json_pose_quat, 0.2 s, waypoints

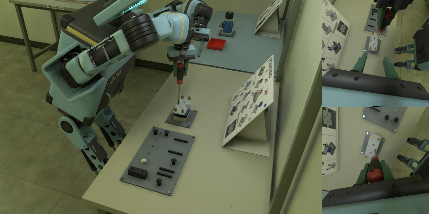R 376 43 235, -1 2 -100, -84 -55 0, 33. L 388 205 262, 0 -66 -75, -100 0 0, 46. Base. Camera 694 -1068 856, -28 77 -57, 94 35 1
{"right": {"position": [0.376, 0.043, 0.235], "rotation": [0.006, -0.880, 0.475, 0.008], "gripper": 0.033}, "left": {"position": [0.388, 0.205, 0.262], "rotation": [0.253, 0.661, -0.660, 0.250], "gripper": 0.046}, "base": [0.000, 0.000, 0.000]}

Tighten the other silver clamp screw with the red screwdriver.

{"right": {"position": [0.376, 0.043, 0.236], "rotation": [0.009, -0.966, 0.257, 0.008], "gripper": 0.001}, "left": {"position": [0.388, 0.205, 0.263], "rotation": [0.251, 0.664, -0.659, 0.247]}}
